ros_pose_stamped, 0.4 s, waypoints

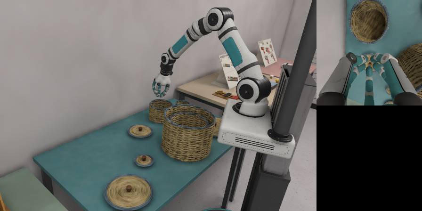R 592 -299 997, 20 -12 -97, -40 90 -19, 19, tips 0 -18 146, 17 -6 147, 10 14 146, -10 14 147, -17 -5 147. Base. Camera 133 1133 1621, 28 -86 -43, -94 -33 7
pose: {position: {x: 0.5923, y: -0.2986, z: 0.9968}, orientation: {x: -0.212, y: 0.970, z: -0.079, w: 0.087}}
gripper: {position: 0.0189}
thumb: {thumb_x: 0.0000, thumb_y: -0.0177, thumb_z: 0.1463}
index: {index_x: 0.0169, index_y: -0.0055, index_z: 0.1466}
middle: {middle_x: 0.0101, middle_y: 0.0140, middle_z: 0.1464}
ring: {ring_x: -0.0101, ring_y: 0.0140, ring_z: 0.1467}
little: {little_x: -0.0170, little_y: -0.0053, little_z: 0.1465}
base: {forward: 0.0000, left: 0.0000, turn_left: 0.000}

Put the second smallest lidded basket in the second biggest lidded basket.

pose: {position: {x: 0.6346, y: -0.3290, z: 0.9320}, orientation: {x: -0.209, y: 0.974, z: -0.055, w: 0.063}}
gripper: {position: 0.0194}
thumb: {thumb_x: 0.0000, thumb_y: -0.0178, thumb_z: 0.1467}
index: {index_x: 0.0176, index_y: -0.0055, index_z: 0.1470}
middle: {middle_x: 0.0102, middle_y: 0.0144, middle_z: 0.1468}
ring: {ring_x: -0.0105, ring_y: 0.0144, ring_z: 0.1470}
little: {little_x: -0.0176, little_y: -0.0055, little_z: 0.1469}
